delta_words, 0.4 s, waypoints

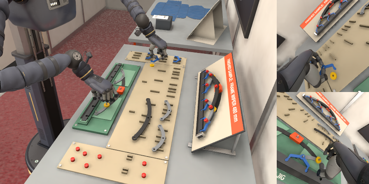R -126 620 797, 6 100 -5, 97 -6 -24, 18, tips 17 24 106, 17 70 108, 6 44 74, -10 40 64, -21 38 58. L 118 616 1175, 0 100 0, -92 0 40, 4, tips 17 -33 107, 18 -59 108, 7 -45 63, -10 -42 56, -22 -42 51. Camera 658, 1 58 81, 100 -2 0

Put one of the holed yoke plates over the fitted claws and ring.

R right 18 up 8 near 14 close 4t500503499i500497499m500500500r499500501l500500501 L left 16 up 2 near 24 tipaway 0 close 4t500494497i501507497m500500500r500498499l501501501
